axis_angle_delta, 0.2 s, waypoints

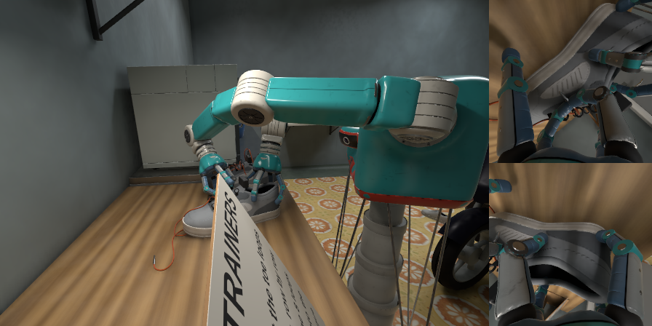R 369 195 58, 8 39 -92, -99 14 -3, 84, tips 0 -51 123, 55 0 123, 0 46 123, -58 0 123. L 465 241 74, -57 42 -71, -68 -73 12, 0, tips 0 6 110, 88 0 115, 0 -7 110, -84 0 118. Base. Camera 207 803 364, 31 -90 -30, -95 -32 -3

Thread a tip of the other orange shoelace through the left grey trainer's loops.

right position: 0.1 0.0 -0.3; rotation: 0.74 0.55 -0.39 0.8; gripper: 6.9; thumb: 0.1 3.4 -0.7; index: -4.9 -0.3 -1.2; middle: 1.2 -4.3 -1.5; ring: 3.5 -0.3 -0.4
left position: 0.4 -0.3 0.4; rotation: -0.79 -0.60 0.12 2.2; thumb: 0.0 -0.7 -0.5; index: -0.4 0.0 0.3; middle: 0.0 1.1 -0.7; ring: -0.1 0.0 -0.1
base: 0.0 0.0 0.0
